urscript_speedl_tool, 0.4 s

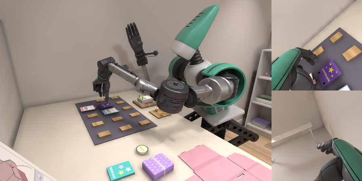R 1 -31 942, -15 -39 -91, -26 -87 42, 96, tips 15 -12 123, 21 106 124, 4 106 125, -13 107 122, -28 104 102. L -171 295 807, -4 100 0, 45 2 -89, 71, tips 15 -4 125, 24 -90 126, 7 -90 125, -10 -40 66, -21 -39 59. Base. Camera 362, 0 31 95, 100 1 0

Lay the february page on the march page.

speedl(in_tool([0.000, 0.000, 0.000, 0.00, 0.00, 0.00]), a=5) # right
rq_move(0) # right
set_thumb([0.000, 0.000, 0.000]) # right
set_index([0.000, 0.000, 0.000]) # right
set_middle([0.000, 0.000, 0.000]) # right
set_ring([0.000, 0.000, 0.000]) # right
set_little([0.000, 0.000, 0.000]) # right
speedl(in_tool([-0.190, -0.038, 0.028, 0.00, -0.05, 0.02]), a=5) # left
rq_move(67) # left
set_thumb([0.000, 0.000, 0.000]) # left
set_index([0.000, 0.000, 0.000]) # left
set_middle([0.000, 0.000, 0.000]) # left
set_ring([0.000, 0.000, 0.000]) # left
set_little([0.000, 0.000, 0.000]) # left
set_base([0.000, 0.000, 0.000])
